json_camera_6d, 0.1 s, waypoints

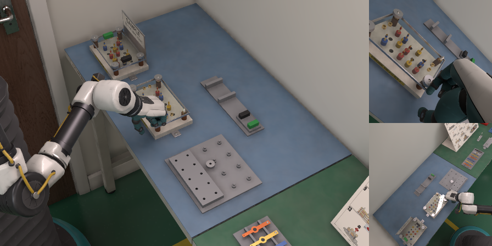R -98 8 1459, 0 67 74, 76 -48 43, 15, tips 15 23 124, 16 62 124, 6 44 74, -10 40 66, -21 39 60. Base. Camera 1145, -1 -68 -74
{"arm": {"position": [-0.098, 0.008, 1.459], "rotation": [-0.645, -0.563, 0.517, 0.764, -0.478, 0.434], "gripper": 0.015, "thumb": [0.015, 0.023, 0.124], "index": [0.016, 0.062, 0.124], "middle": [0.006, 0.044, 0.074], "ring": [-0.010, 0.040, 0.066], "little": [-0.021, 0.039, 0.060]}, "base": [0.000, 0.000, 0.000]}

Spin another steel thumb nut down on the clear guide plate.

{"arm": {"position": [-0.105, 0.005, 1.462], "rotation": [-0.639, -0.566, 0.520, 0.769, -0.473, 0.430], "gripper": 0.018, "thumb": [0.015, 0.023, 0.124], "index": [0.015, 0.070, 0.125], "middle": [0.006, 0.043, 0.074], "ring": [-0.010, 0.040, 0.066], "little": [-0.021, 0.039, 0.059]}, "base": [0.000, 0.000, 0.000]}
